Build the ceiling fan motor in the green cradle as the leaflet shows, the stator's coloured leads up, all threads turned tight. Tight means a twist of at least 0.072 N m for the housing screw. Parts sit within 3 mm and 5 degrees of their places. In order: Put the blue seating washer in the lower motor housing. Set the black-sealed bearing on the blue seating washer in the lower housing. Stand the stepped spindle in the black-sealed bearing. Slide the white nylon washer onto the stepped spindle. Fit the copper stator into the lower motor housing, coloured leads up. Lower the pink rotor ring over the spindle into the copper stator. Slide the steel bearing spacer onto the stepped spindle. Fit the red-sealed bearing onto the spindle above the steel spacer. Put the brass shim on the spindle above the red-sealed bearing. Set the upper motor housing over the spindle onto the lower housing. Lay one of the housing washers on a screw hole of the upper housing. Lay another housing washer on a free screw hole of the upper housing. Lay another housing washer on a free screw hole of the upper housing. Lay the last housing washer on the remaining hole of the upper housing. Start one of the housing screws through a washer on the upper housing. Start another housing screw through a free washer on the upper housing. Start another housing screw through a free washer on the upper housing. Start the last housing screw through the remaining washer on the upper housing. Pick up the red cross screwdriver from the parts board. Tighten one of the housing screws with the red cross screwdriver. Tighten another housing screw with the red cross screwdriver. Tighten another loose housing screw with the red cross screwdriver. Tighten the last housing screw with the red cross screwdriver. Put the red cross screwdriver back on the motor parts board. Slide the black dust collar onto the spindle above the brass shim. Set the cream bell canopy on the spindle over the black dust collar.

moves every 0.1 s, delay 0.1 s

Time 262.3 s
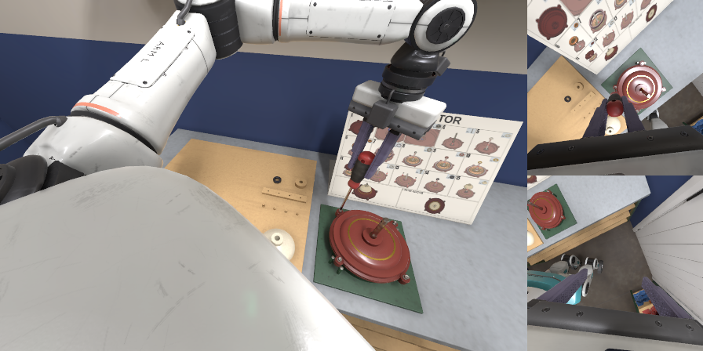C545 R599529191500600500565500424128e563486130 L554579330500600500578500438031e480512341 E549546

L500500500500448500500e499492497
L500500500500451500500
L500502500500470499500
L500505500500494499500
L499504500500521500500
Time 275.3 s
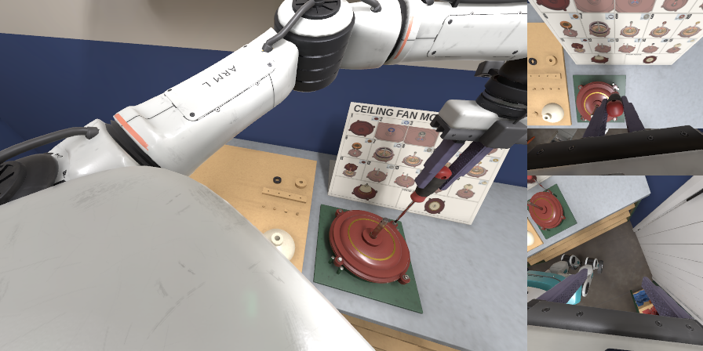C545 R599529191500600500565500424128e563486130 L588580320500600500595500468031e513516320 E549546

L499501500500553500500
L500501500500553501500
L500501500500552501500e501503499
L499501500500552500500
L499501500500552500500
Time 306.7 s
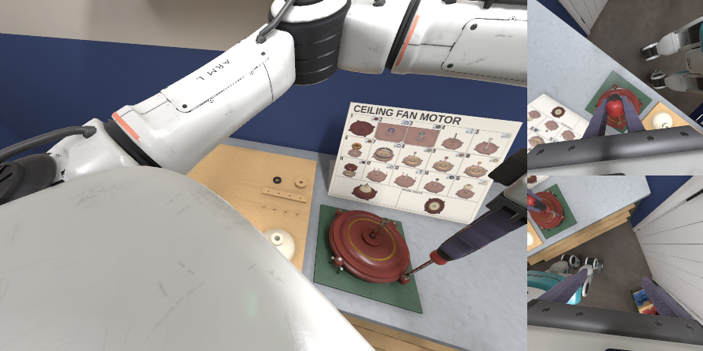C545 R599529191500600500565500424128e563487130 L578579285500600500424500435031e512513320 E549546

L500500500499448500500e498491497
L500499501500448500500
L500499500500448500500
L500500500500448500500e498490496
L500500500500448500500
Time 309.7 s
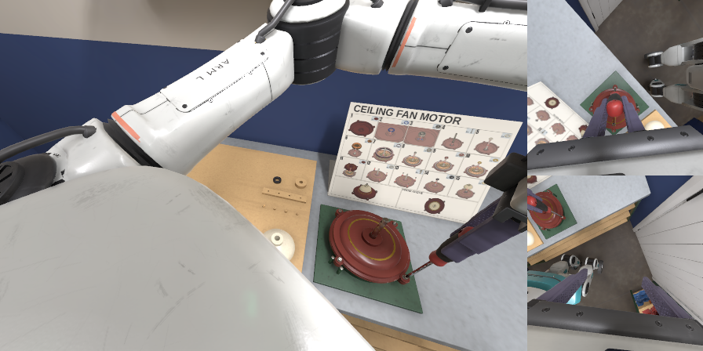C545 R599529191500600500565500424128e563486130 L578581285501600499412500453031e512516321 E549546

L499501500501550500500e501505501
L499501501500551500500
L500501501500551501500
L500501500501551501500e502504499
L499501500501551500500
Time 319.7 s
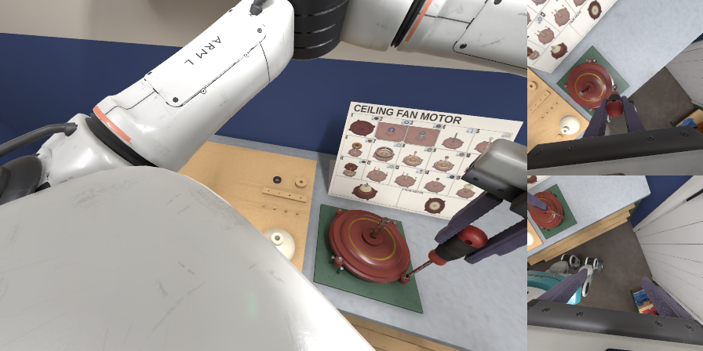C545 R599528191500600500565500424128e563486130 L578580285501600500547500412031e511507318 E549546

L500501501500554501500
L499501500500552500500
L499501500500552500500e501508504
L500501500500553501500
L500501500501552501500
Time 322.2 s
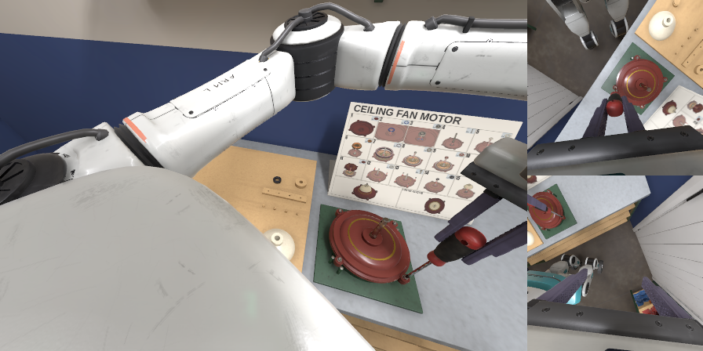C545 R599529191500600500565500424128e563486130 L578581285501600500453501588031e513521322 E549546

L496494502500499501500e498492500
L492487503500495501500
L485484505501489501500
L481489505501484500500
L479493506500483500500
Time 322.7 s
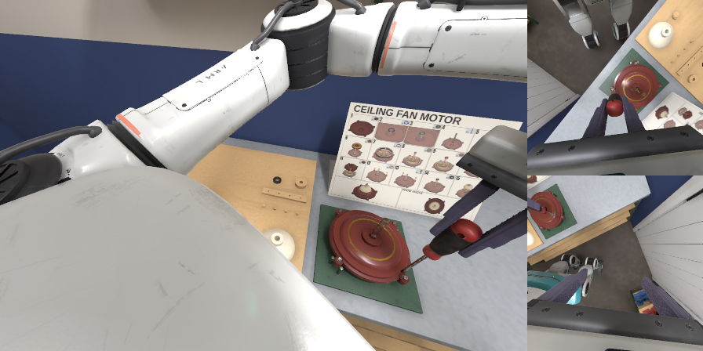C545 R599529191500600500565500424128e563487130 L572576287500600500440500580031e508517326 E549546

L478495506499483501500
L478496506500482501500
L479498506500482500500
L478500506500483500500e481495512
L477501507500483501500e480495512
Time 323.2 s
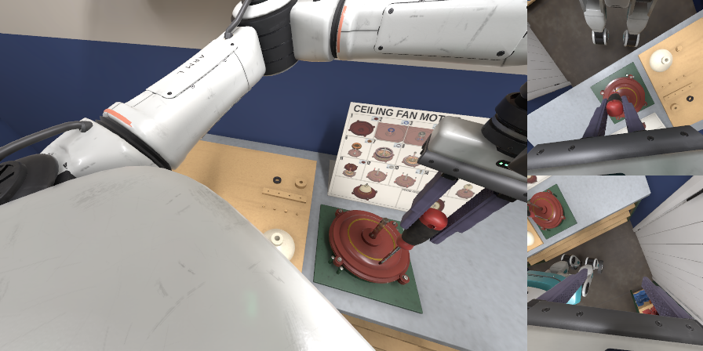C545 R599529191500600500565500424128e563487130 L560574291501600500417501555031e498515333 E549546

L477501507500483501500e480497512
L477502506500483501500e481498511
L478504506500483501500e481499510
L480504506500483500500
L483504505500485500500
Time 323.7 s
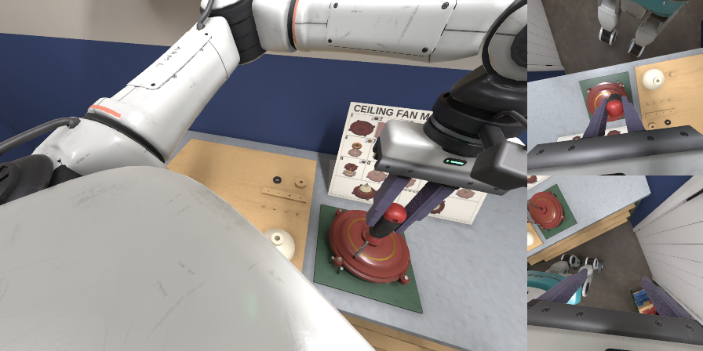C545 R599528191500600500565500424128e563486130 L548576294500600500403500525031e488514339 E549546

L485504505500484501500
L491502503500471501500
L498500501500456500500e495491499
L500500499500449500500
L500500499500448500500e497488497
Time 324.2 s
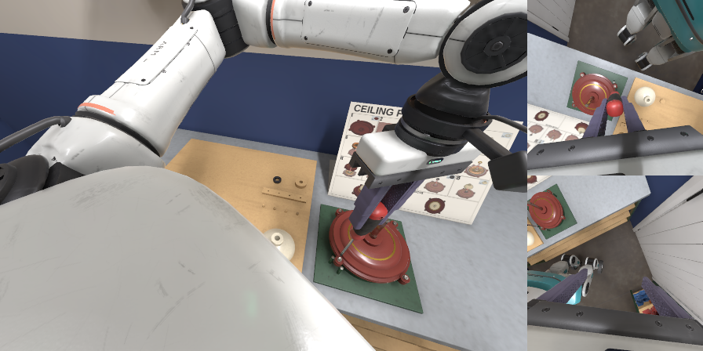C545 R599529191500600500565500424128e563486130 L544577295500600500408500460031e483511340 E549546

L500500500500448500500
L500499500500448500500
L500499500500448500500e496488496
L500500500500448500500
L500500500500448500500
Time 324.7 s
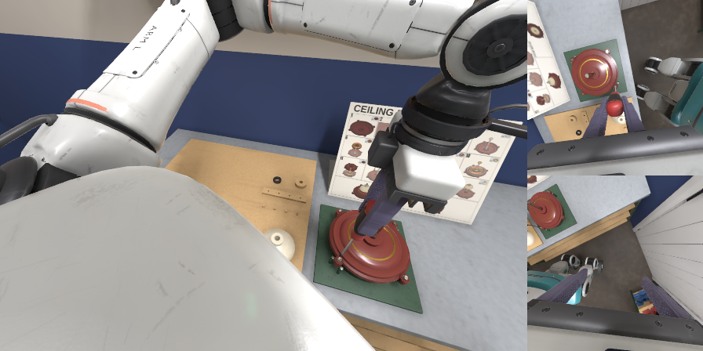C545 R599529191500600500565500424128e563486130 L544577295500600500484500401031e482505338 E549546

L500500500500448500500e496487495
L500500500500448499500
L500499500500451499500
L500499500499470500500
L500500500499490500500e499496498
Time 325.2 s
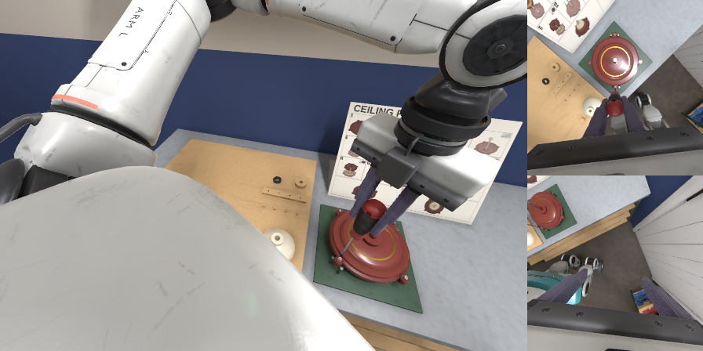C545 R599529191500600500565500424128e563486130 L544577295500600500565500424031e481500335 E549546

L500503500
L500506500
L500507500
L500507500501504500500
L500504500501522500500
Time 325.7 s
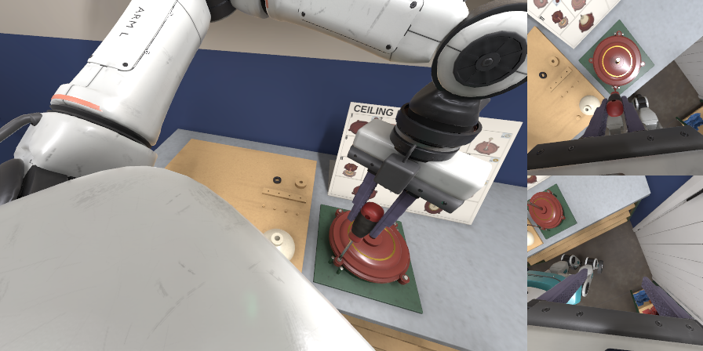C545 R599529191500600500565500424128e563486130 L544580295501600499564499423031e481500335 E549546

L500502501501541500500
L500501501501550500500e503511505
L500501501501552500500
L500501501501552500500e502510504
L500501501501552501500
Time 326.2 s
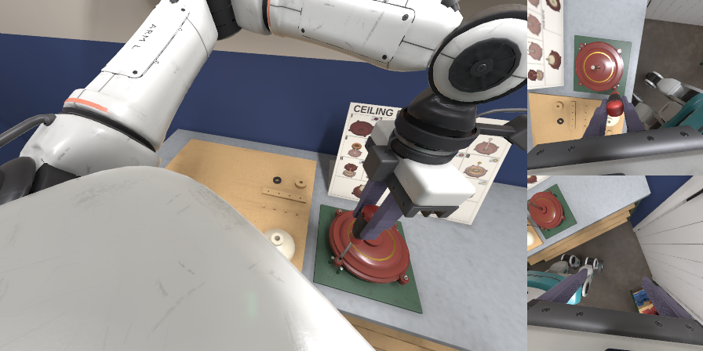C545 R599529191500600500565500424128e563487130 L544580295501600499479500402031e482506338 E549546

L500501501501552500500
L499501501501552500500e502510503
L499501501501552500500
L500501501501551500500e503509502
L500501501501551501500
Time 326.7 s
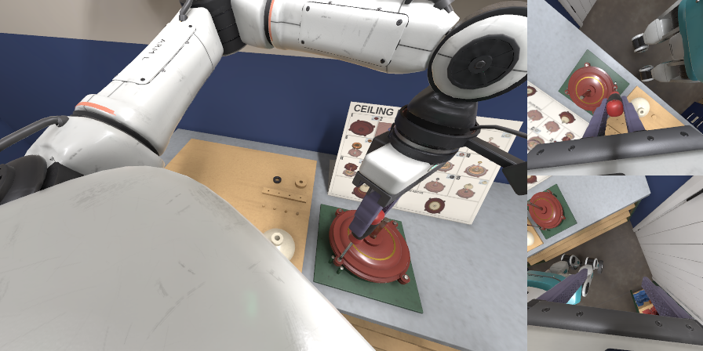C545 R599528191500600500565500424128e563486130 L544580295501600499406500465031e483512340 E549546

L500501501501552500500e503508502
L499501501501552500500
L500501501501552500500
L500501501501552500500e503507501
L500501501501551500500
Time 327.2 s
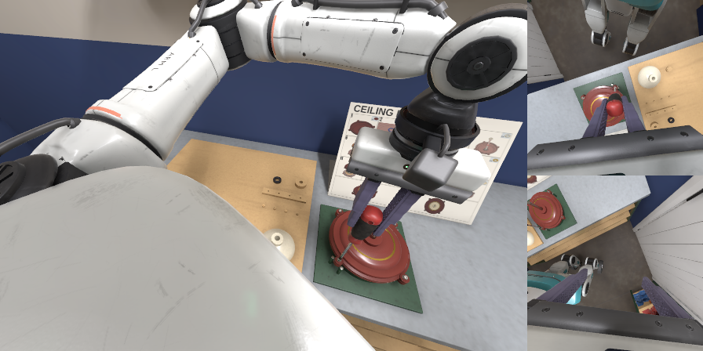C545 R599529191500600500565500424128e563487130 L544580295500600499420501560031e484518342 E549546

L500501501501551500500
L500501501501552500500e502507501
L500501501501552500500
L500501501501552500500
L500501501501552500500e503506500
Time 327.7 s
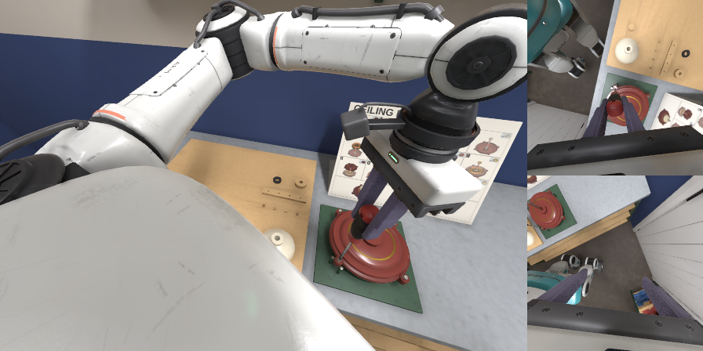C545 R599529191500600500565500424128e563486130 L544580295500600499507501600031e486522343 E549546

L500501501501548500500
L500501501501529500500
L500501501501510500500
hold
hold
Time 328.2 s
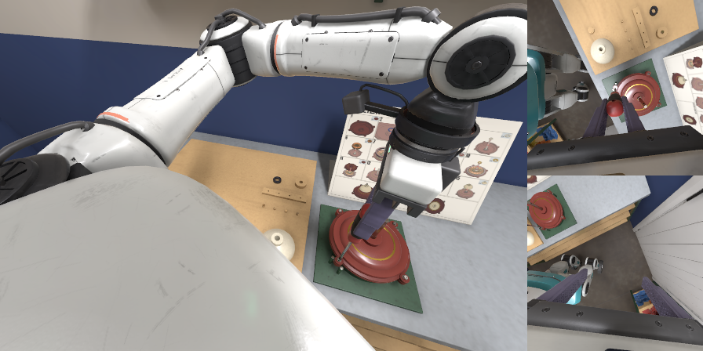C545 R599529191500600500565500424128e563486130 L544580295500600499551501586031e486524343 E549546

L500498501
L500495501501495500500
L500495501501477500500
L500498499501458500500e499489498
L500500499500450500500
L500500499500449500500
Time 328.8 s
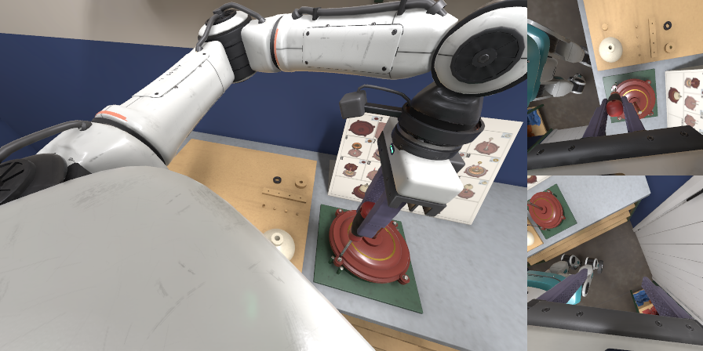C545 R599529191500600500565500424128e563486130 L544579296500600500509500600031e486520342 E549546

L500500500500448500500e497491499
L500499500500448499500
L500499500500448500500
L500500500500448500500e498490498
L500500500500448500500
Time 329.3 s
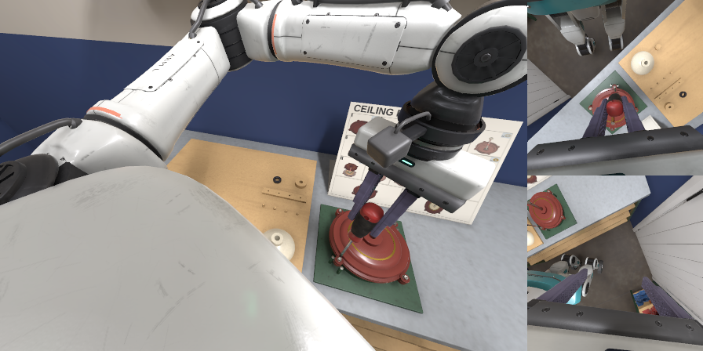C545 R599528191500600500565500424128e563486130 L544579295500600500421500562031e485516341 E549546

L500499500500448500500
L500500500500448500500e497490498
L500500500500448500500
L500499500500448500500
L500500500500448500500e497489497
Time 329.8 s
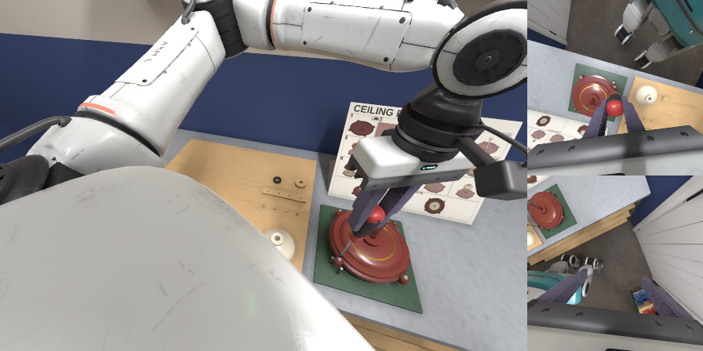C545 R599529191500600500565500424128e563486130 L544579296500600500406500466031e483511340 E549546

L500500500500448500500
L500499500500449500500e497488496
L500499500500449500500
L500500500500448500500e497488495
L500500500499448500500
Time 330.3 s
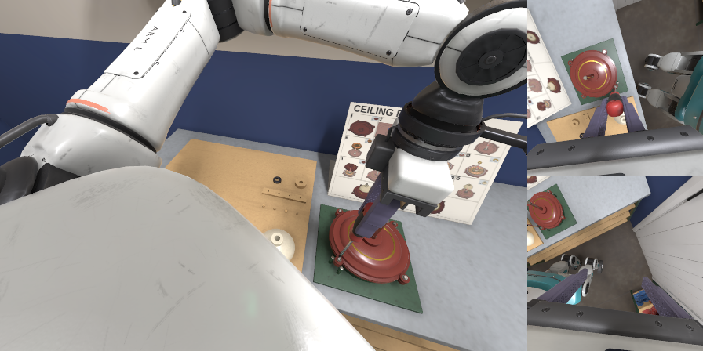C545 R599529191500600500565500424128e563487130 L544579295500600500477500403031e482504337 E549546

L500499500500448500500
L500499500500448500500e497486494
L500500500500448500500
L499500500500448500500
L500501500500452500500e497487492
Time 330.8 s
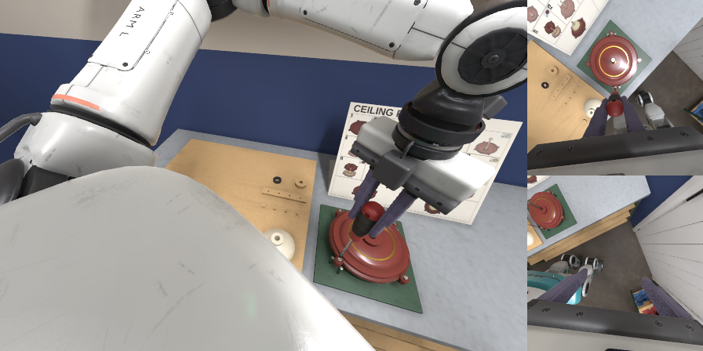C545 R599529191500600500565500424128e563486130 L544579296500600500570500429031e481498334 E549546

L500503500500470500500
L500505500500494499500
L500505500500521499500
L500505500500542500500
L501505500500551500500e503514508
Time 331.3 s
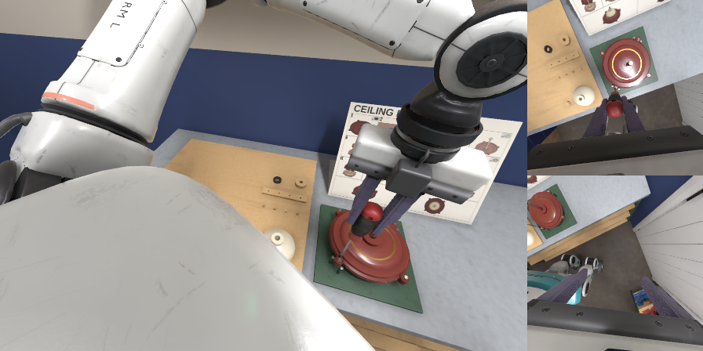C545 R599528191500600500565500424128e563486131 L544579296500600500579500439031e481498334 E549546

L500505500499553500500e501513508
L499505500499553500500e502515508
L499505500500554501500e503516507
L499505500500554501500e503515506
L499505501500553501500e503514506
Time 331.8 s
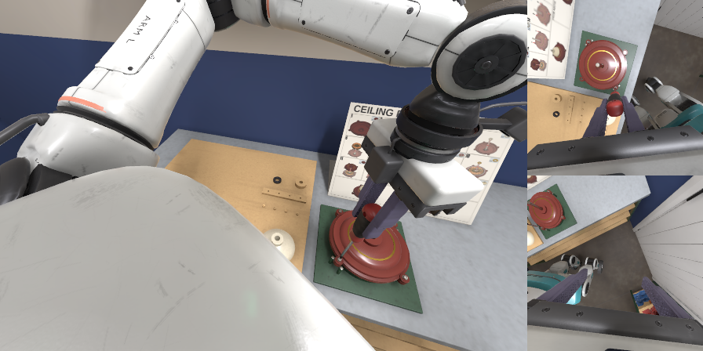C545 R599529191500600500565500424128e563486130 L544579295501600500491500400031e482504338 E549546

L499505501500553501500e503514506
L498505501500553501500e503514505
L498505501501553501500e504513504
L498505501501553501500e505513503
L498504501501553501500e504512503
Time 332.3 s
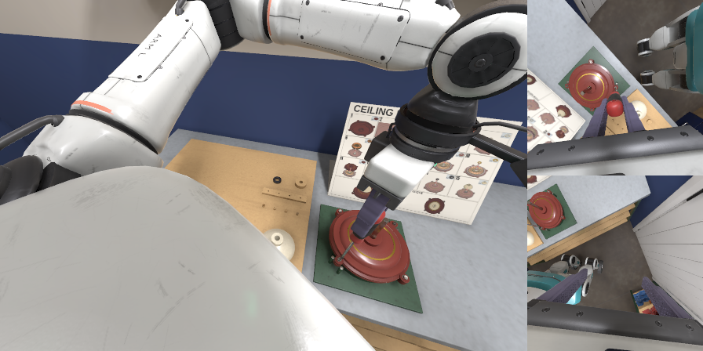C545 R599529191500600500565500424128e563487130 L544580295502600499412501453031e483511340 E549546

L499504502501553501500e504511502
L499504502501554501500e505510501
L499504502502553501500e504510502
L499504502502553501500e504510502
L499504502502553500500e503510502
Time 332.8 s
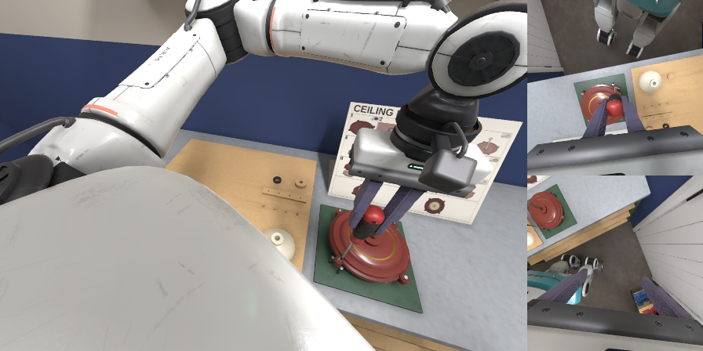C545 R599529191500600500565500424128e563486130 L544580295501600499413501549031e484516342 E549546

L499504502502553500500e503510502
L500503501501553500500e503509501
L500501501501553500500
L500501501501553500500
L500501502501552500500e502507501
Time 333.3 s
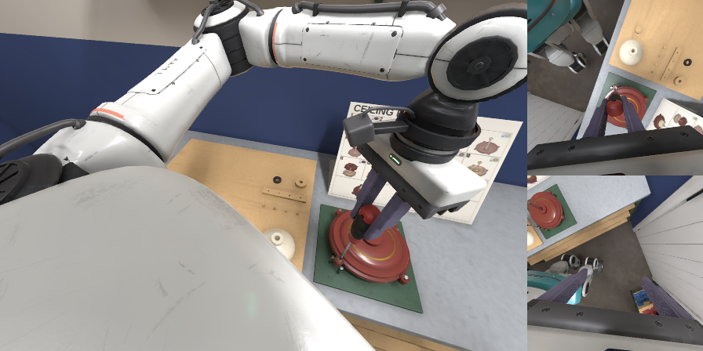C545 R599528191500600500565500424128e563486130 L544580295500600499496501600031e486521342 E549546

L500501502501548500500
L500498501501530500500
L500496501501506500500
L500496501501479500500
L500498500500458500500e499490498
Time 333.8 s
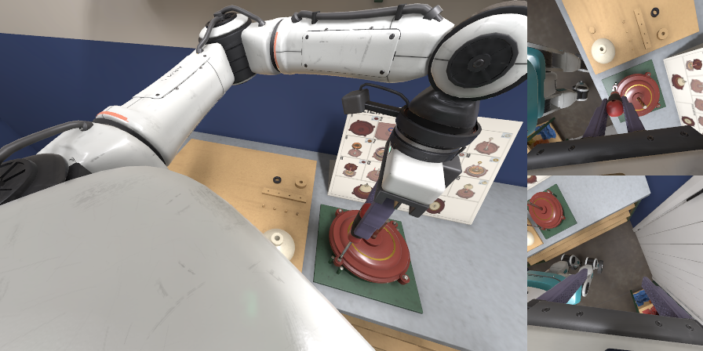C545 R599529191500600500565500424128e563486130 L544579296500600500543500590031e486522342 E549546

L500499499500449500500
L500500500500448500500
L500500500500448500500e497491499
L500500500500448500500
L500499500500448500500
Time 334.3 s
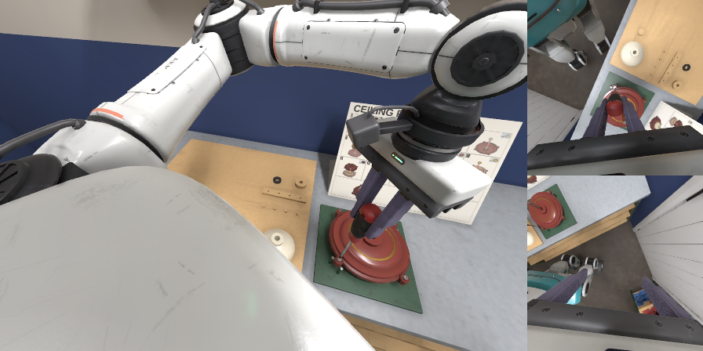C545 R599529191500600500565500424128e563486130 L544579295500600500450500587031e485517341 E549546

L500500500500448500500e497490498
L500500500500448500500
L500499500500449500500
L500499500500449500500e498489497
L500500500500448500500
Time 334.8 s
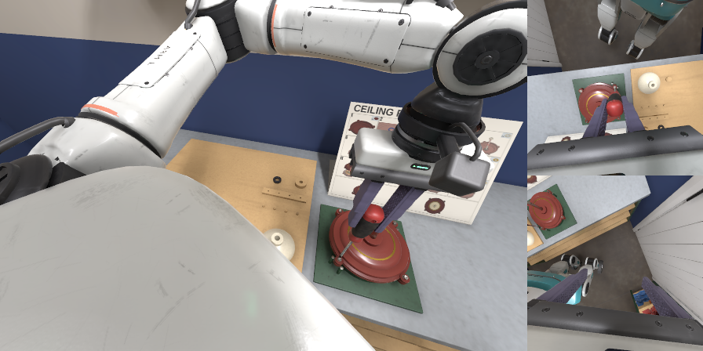C545 R599529191500600500565500424128e563486130 L544579296500600500400500505031e484512340 E549546

L499500500500448500500
L500500500500448500500e498489496
L500500500500448500500
L500500500500448500500e497488496
L500500500500448500500
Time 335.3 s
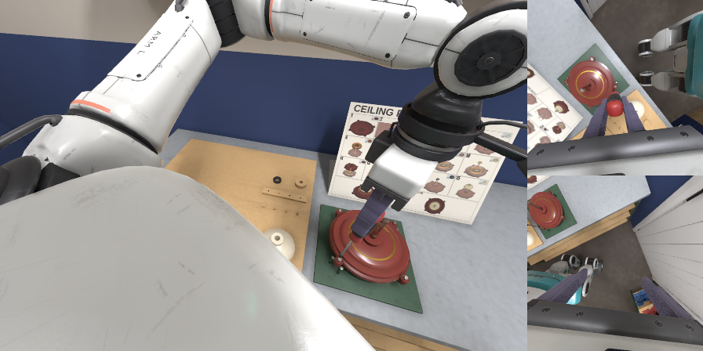C545 R599529191500600500565500424128e563486130 L544579295500600500442500419031e482506338 E549546

L500499500500448500500e497488495
L500499500500448500500
L500500500500448500500e497487494
L500500500500448500500
L500499500500448499500
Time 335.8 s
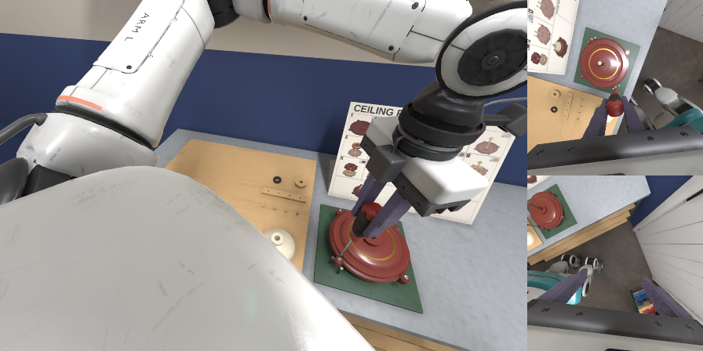C545 R599529191500600500565500424128e563486130 L544579296500600500538500407031e481499335 E549546

L500500500500448499500e497486492
L499500500499452500500
L500499500499471500500
L500499500500490500500
L500500500
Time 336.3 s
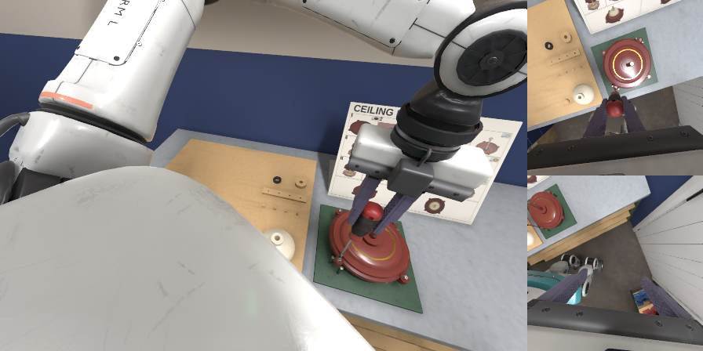C545 R599529191500600500565500424128e563486130 L544579296500600499591500459031e480495332 E549546

hold
hold
L500503500
L500506500500504500500
L500505500500521500500
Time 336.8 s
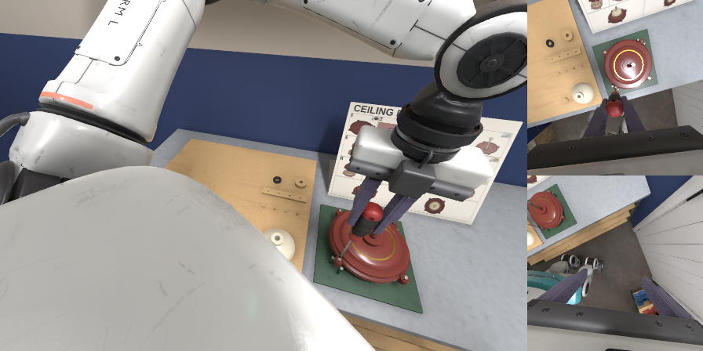C545 R599529191500600500565500424128e563486130 L544580296500600500591500458031e481495332 E549546

L500505500500540500500e502510506
L499505500500549500500e502512507
L499505500500551500500e502514508
L499505501500551501500e502515508
L499505501500551501500e503515507
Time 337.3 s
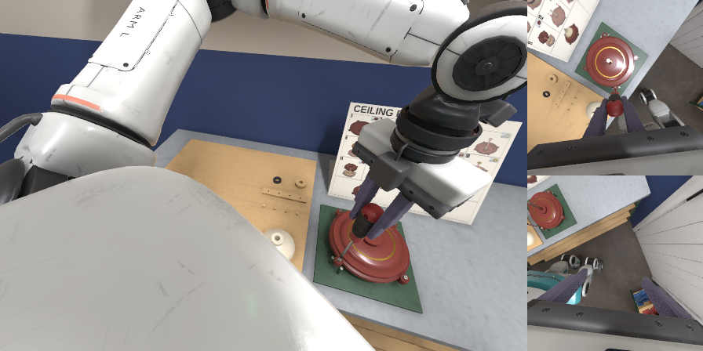C545 R599529191500600500565500424128e563487130 L544580295501600500526500403031e482501336 E549546

L499505501500551501500e503514506
L499505501500551501500e503513505
L499505501500551501500e504513505
L498505501501551501500e503512505
L498505501501552501500e504512504
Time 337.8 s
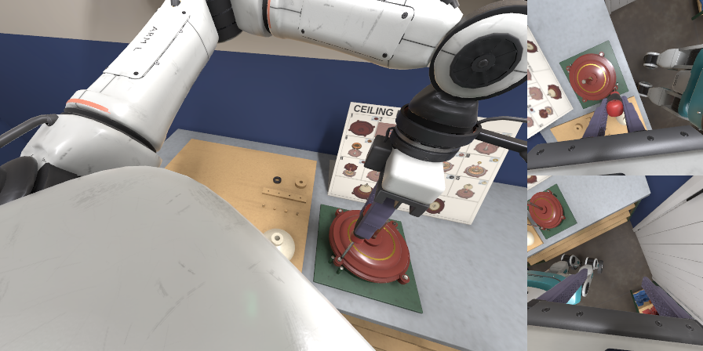C545 R599529191500600500565500424128e563487130 L544580295501600499435500424031e482508339 E549546

L499505501501552501500e504512503
L499504502501551501500e504511503
L499504502501551501500e504511503
L499504502502551501500e504510502
L499504502502551500500e503510502
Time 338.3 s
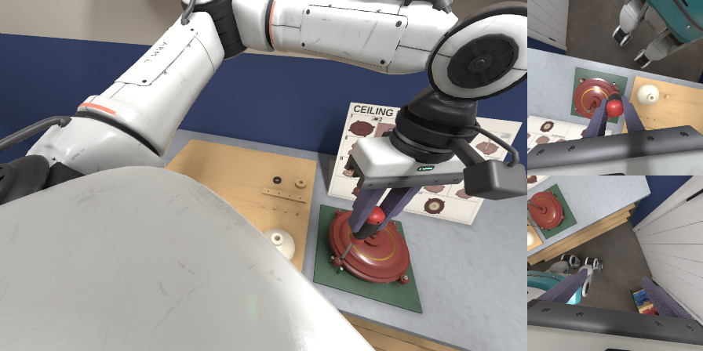C545 R599529191500600500565500424128e563487130 L544580295501600499401501512031e484513341 E549546

L499504502502551500500e503509502
L499504502502551500500e503509502
L500502501501550500500e503508501
L500501501501550500500
L500501501501551500500
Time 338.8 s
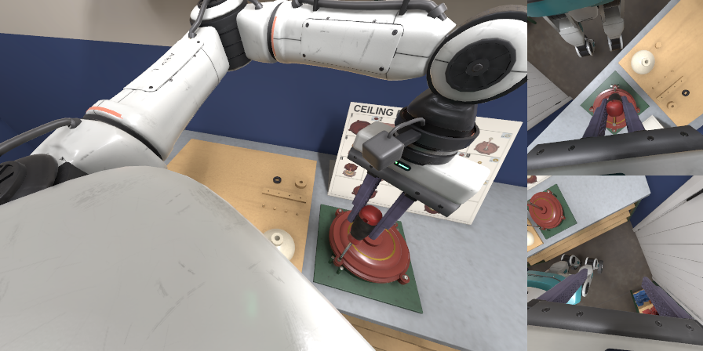C545 R599529191500600500565500424128e563486130 L544580295500600499454501589031e485518342 E549546

L500501501501551500500e502507501
L500501501501550500500
L500501501501546500500
L500498501501529500500
L500496501501506500500
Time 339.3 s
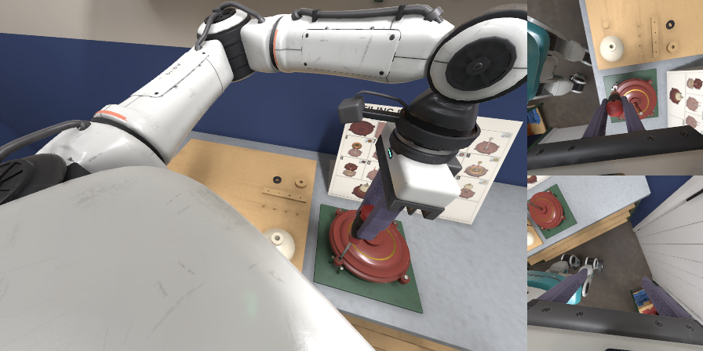C545 R599528191500600500565500424128e563486130 L544580295500600499535501594031e486522342 E549546

L500496501501479500500e499492499
L499498500500458500500e498489498
L500499500500450500500
L500500500500448500500
L500500500500448500500e497490499
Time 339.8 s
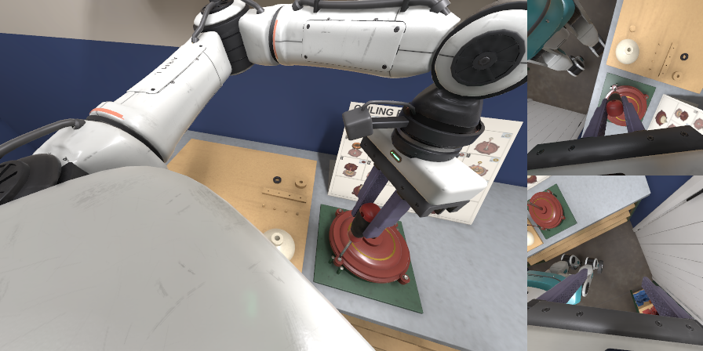C545 R599529191500600500565500424128e563486130 L544579295500600500463500593031e485518342 E549546

L500500500500449500500
L500499500500448500500
L500500500500448500500e497490498
L500500500500448500500
L500499500500448500500e497489497
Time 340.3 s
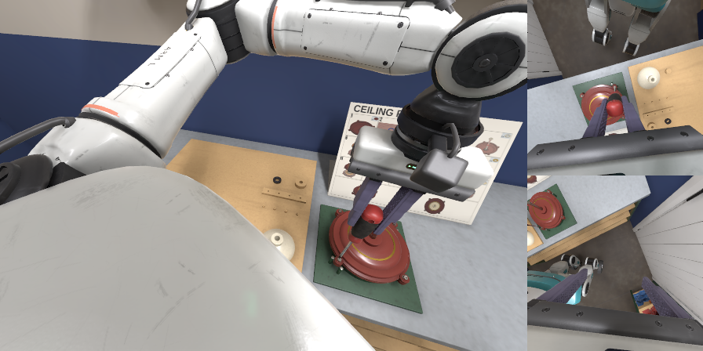C545 R599529191500600500565500424128e563486130 L544580295500600500402500519031e484513340 E549546

L500499500500448500500
L500500500500448500500
L500500500500448500500e497489497
L500500500500449500500
L500499500500449500500e498488495
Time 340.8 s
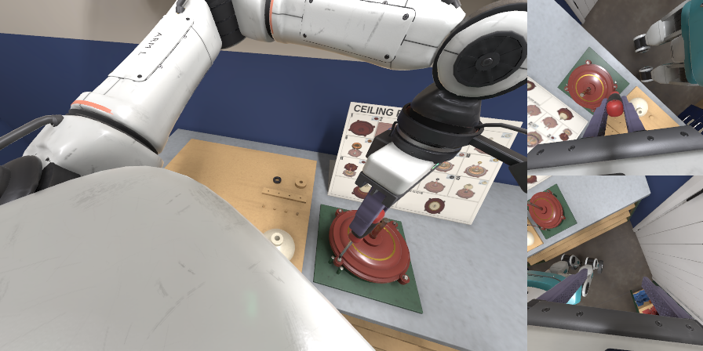C545 R599529191500600500565500424128e563486130 L544579295500600500431500428031e483508339 E549546

L500500500500448500500
L500500500500448500500e497487495
L500500500500448500500
L500499500500448500500
L500499500500448500500e497487493
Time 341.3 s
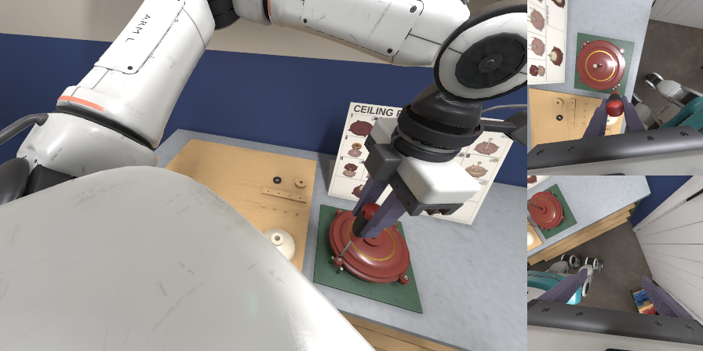C545 R599529191500600500565500424128e563486130 L544580295500600500523500403031e482501336 E549546

L500500500500448500500
L500500499500448499500e497486492
L500500500500448499500
L500500500500452500500e498486491
L500503500500470500500
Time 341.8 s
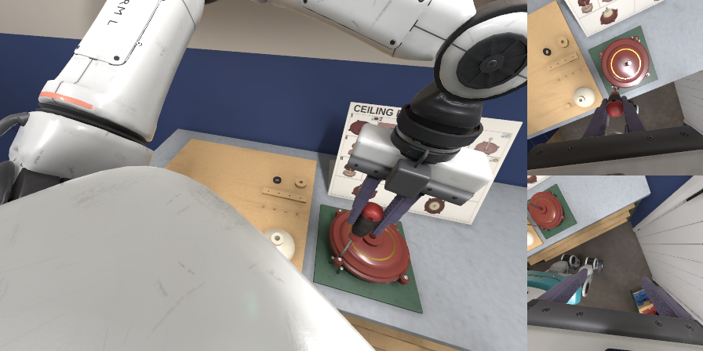C545 R599529191500600500565500424128e563486130 L544580295500600500594500466031e481493331 E549546

L500505500500494500500
L499505500500521500500
L499505500499542500500
L499505501499552501500e502516510
L499505500500554501500e503514508
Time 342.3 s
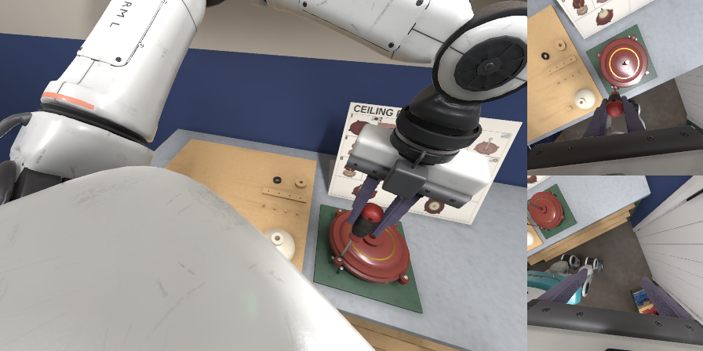C545 R599529191500600500565500424128e563487130 L544580295501600500570499429031e481497333 E549546

L499505500500553501500e503515508
L499505501500553501500e503515508
L499505501500553501500e503515508
L498505501500553501500e503515507
L498505501501554501500e503514506
